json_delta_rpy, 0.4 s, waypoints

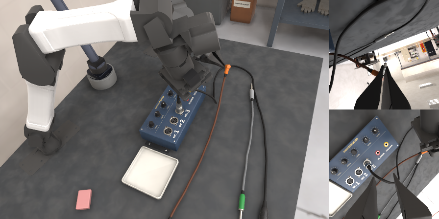R 359 11 979, 5 34 -94, 34 88 34, 35. L 390 186 900, 87 13 -48, 14 87 48, 5. Camera 645 -367 1439, -44 45 -78, 80 59 -11

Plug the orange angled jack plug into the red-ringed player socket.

{"right": {"position": {"x": 21.3, "y": 21.8, "z": 10.0}, "rotation": {"roll": 6.1, "pitch": 17.2, "yaw": -24.2}}, "left": {"position": {"x": -2.8, "y": -63.9, "z": 30.0}, "rotation": {"roll": 23.0, "pitch": -16.3, "yaw": -14.2}, "grip": 0.00}}
